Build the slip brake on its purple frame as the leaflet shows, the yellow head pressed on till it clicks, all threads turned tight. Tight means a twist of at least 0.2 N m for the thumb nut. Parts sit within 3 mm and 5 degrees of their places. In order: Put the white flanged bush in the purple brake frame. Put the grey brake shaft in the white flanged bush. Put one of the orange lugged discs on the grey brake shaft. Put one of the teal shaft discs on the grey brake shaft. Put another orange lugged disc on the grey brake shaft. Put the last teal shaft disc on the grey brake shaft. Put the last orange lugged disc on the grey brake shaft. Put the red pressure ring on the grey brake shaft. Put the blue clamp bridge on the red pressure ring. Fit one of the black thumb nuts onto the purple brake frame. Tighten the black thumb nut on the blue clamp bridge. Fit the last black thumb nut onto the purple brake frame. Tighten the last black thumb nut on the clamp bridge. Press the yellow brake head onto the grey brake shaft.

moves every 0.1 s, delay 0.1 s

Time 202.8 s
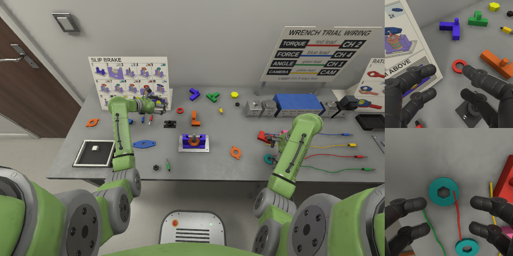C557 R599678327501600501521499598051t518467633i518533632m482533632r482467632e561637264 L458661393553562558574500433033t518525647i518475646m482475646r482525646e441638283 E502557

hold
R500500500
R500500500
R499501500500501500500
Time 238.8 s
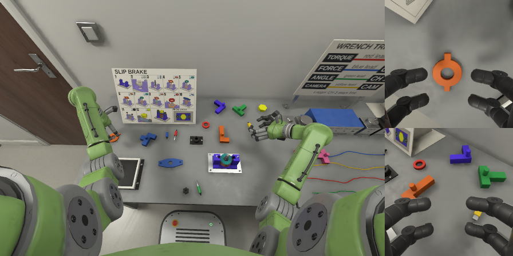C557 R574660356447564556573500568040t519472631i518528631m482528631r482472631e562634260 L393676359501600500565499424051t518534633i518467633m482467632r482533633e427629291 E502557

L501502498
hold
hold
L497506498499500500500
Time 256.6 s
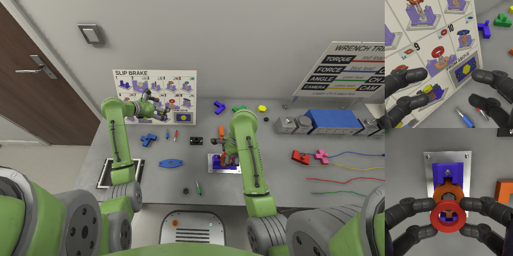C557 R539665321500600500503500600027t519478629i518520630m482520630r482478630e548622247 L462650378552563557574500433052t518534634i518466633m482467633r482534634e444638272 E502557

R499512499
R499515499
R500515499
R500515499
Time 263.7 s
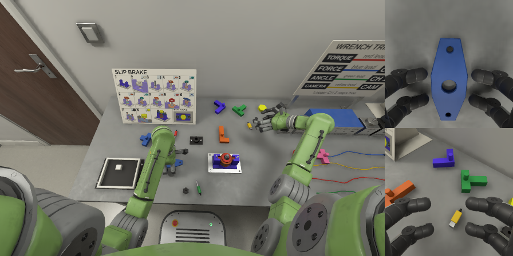C557 R582661369447562557574500568040t519472630i518527630m482528630r482473631e569622271 L471690321499600500505500400052t518534633i518466633m482467633r482534634e450642249 E502557

Li500499500r500499500
Lt500494498i500504498m500505498r500494498
Li500505498
hold
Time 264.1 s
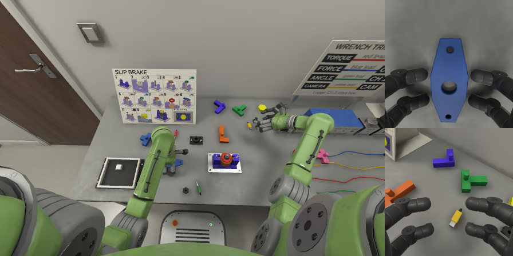C557 R582661369447562558574500568040t519472630i518527630m482528630r482473631e569622272 L471691322500600500505500400047t518531632i518468631m482469631r482532631e450642250 E502557

Li500505500m500505500r500495500
Lt500503502i500501500m500501500r500499500
Lt500501501i500504499m500504499r500496499
Lt500498500i500507497m500507497r500493497
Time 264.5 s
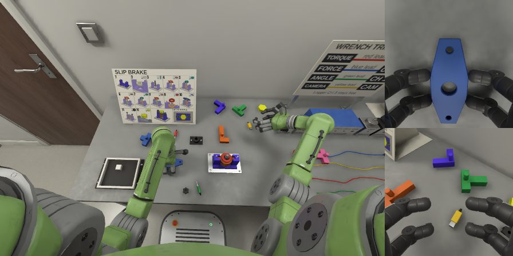C557 R582661369447562557574500568040t519472630i518527630m482528630r482473631e569622271 L471691322500600500505500400043t518530631i518471631m482471631r482529631e450642249 E502557

Lr500492497
Li500506498
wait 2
L499498499
L499494499
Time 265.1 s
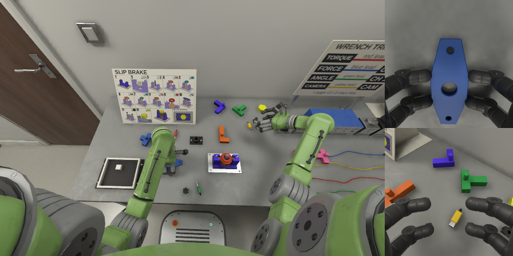C557 R582661369447562557574500568040t519472630i518527630m482528630r482473631e569622271 L471691322500600500505500400041t518529631i518472630m482472630r482529630e450642249 E502557

L499490499r500493498
L501487501t500497499
L504484510
L510481521
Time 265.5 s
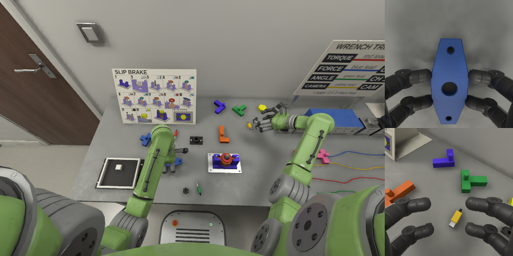C557 R582661369447562557574500568040t519472630i518527630m482528630r482473631e569622271 L472687322500600500505500400041t518530631i518472630m482473630r482529630e450641250 E502557

R500499500 L519479532
L528477539500501500500
L537478540i500505499
L544480538500501499500m500505499
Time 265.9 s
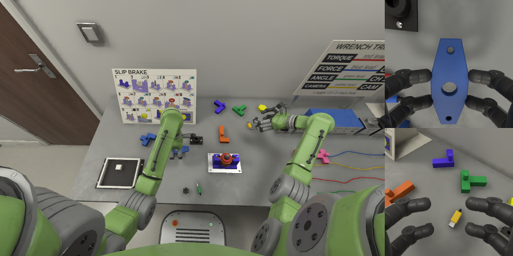C557 R582661369447562557574500568040t519472630i518527630m482528630r482473631e569622271 L482678337499600499504499400041t518529631i518472630m482473630r482529630e456637265 E502557

L550482532501501499500
L553483524501501499500
L557484512501502499500
L560484502
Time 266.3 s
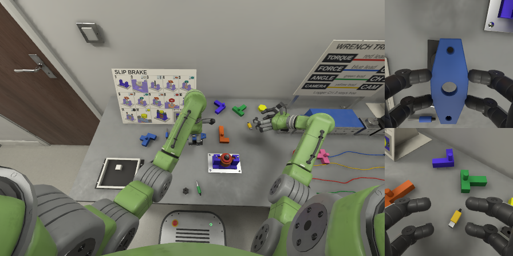C557 R582661369447562557574500568040t519472630i518527630m482528630r482473631e569622271 L504671350499600499503499400041t518529631i518472630m482472630r482529630e467628282 E502557

L559485490501502499500
L556486479
L549488466501502499500
L539488456
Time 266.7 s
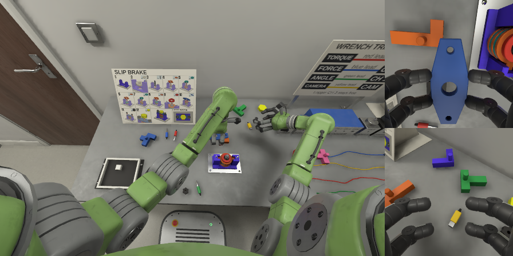C557 R582661369447562557574500568040t519472630i518527630m482528630r482473631e569622270 L529664344499600500500500400041t518529631i518472630m482472630r482529630e480620286 E502557

L525492452500502499500
Re501499501 L513496454e499508478
L502502464499501500500e495508482
Re501503501 L496505477499501500500e496502492
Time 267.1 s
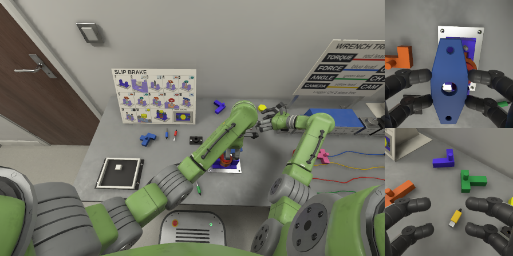C557 R582661369447562557574500568040t519472630i518527630m482528630r482473631e569622271 L539662325500600501497501400041t518529631i518472630m482472630r482529630e483620277 E502557

L496505489e495503494
hold
hold
hold
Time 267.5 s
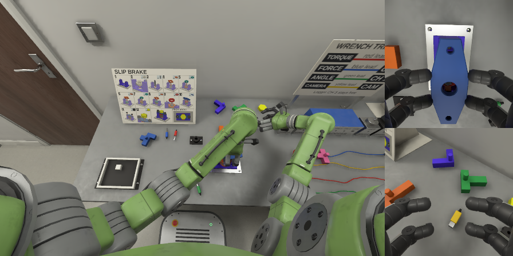C557 R582660369447562557574500568040t519472630i518527630m482528630r482473631e569623271 L538663321500600500497500400041t518529631i518472630m482472630r482529630e481622273 E502557

hold
L498499499
L498502499t500497498
L498509500
L498514500t500497499
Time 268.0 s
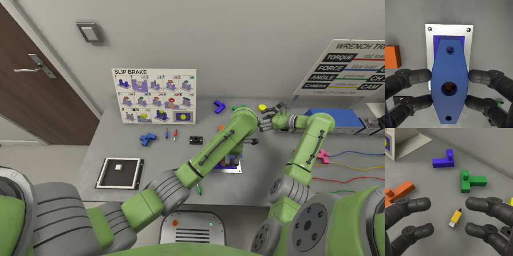C557 R582660369447562558574500568040t519472630i518527630m482528630r482473631e569623271 L538664321500600500497500400041t518529631i518472630m482472630r482529630e481622274 E502557

L498515500
L499513499
L499509499
L499505499t500499499i500503499m500503499r500497499
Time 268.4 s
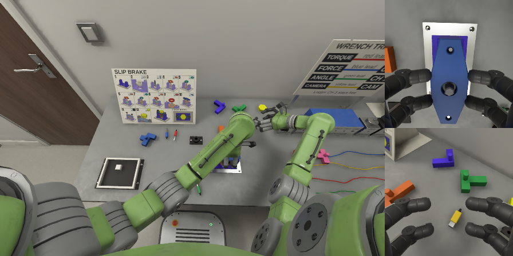C557 R582660369447562557574500568040t519472630i518527630m482528630r482473631e569623271 L538670321500600499497499400041t518529631i518472630m482472630r482529630e480625273 E502557

Lt500500499i500501500m500501500r500499500
Lt500501500i500499500m500499500r500501500
Lt500502500i500498500m500498500r500501500
Lt500502500i500498500m500498500r500502500
Lt500503502i500497501m500497501r500503502
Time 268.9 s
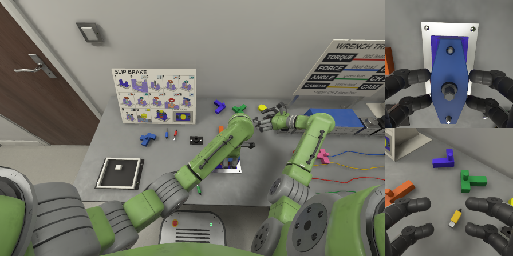C557 R582660369447562557574500568040t519472630i518527630m482528630r482473631e569623271 L538671321500600500497500400045t518531631i518470630m482470630r482530630e480626273 E502557

Lt500503502i500497502m500496502r500504503
Li500497502m500497502r500502502
Li500498502m500498502r500501501
hold
Lt500500501
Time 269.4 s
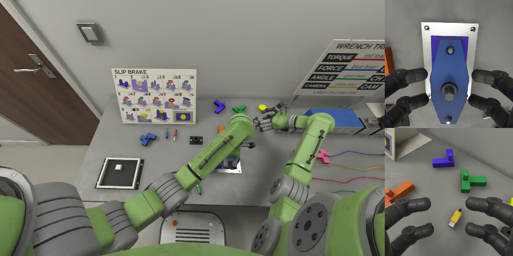C557 R582660369447562557574500568040t519472630i518527630m482528630r482473631e569623271 L538671321500600500497500400052t518534633i518466633m482466633r482534633e480626273 E502557

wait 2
L499492499
L499484499
L499482499
L499485499
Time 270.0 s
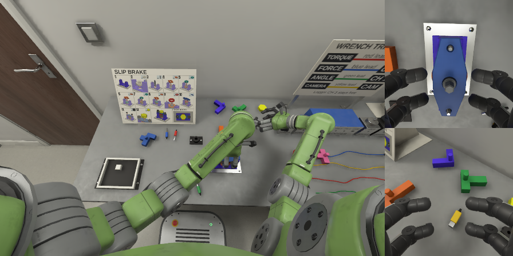C557 R582660369447562557574500568040t519472630i518527630m482528630r482473631e569623271 L538667321500600500497500400052t518534634i518466633m482466633r482534633e480624273 E502557

L499490499
hold
hold
hold
hold
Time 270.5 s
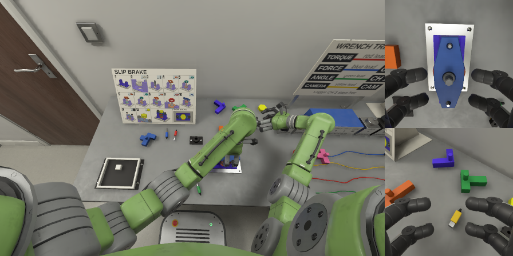C557 R582660369447562557574500568040t519472630i518527630m482528630r482473631e569623271 L538664321500600500497500400052t518534634i518466633m482466633r482534633e481622273 E502557

Lt500505505i500495505m500495505r500505505
Lt500517511i500482512m500482512r500517512
Lt500525512i500474513m500474513r500526513
Lt500530507i500472508m500472508r500528508
Lt500519503i500482503
